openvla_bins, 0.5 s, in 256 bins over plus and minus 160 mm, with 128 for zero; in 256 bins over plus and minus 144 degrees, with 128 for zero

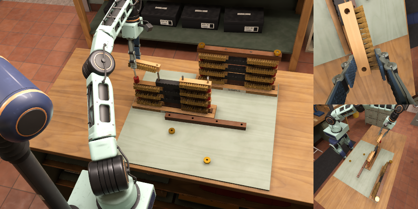R -91 -187 1503, 5 83 56, -29 55 -78, 39. Base. Camera 2131, -11 -64 -76

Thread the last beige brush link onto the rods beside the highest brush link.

125 135 120 128 127 127 56 128 128 128
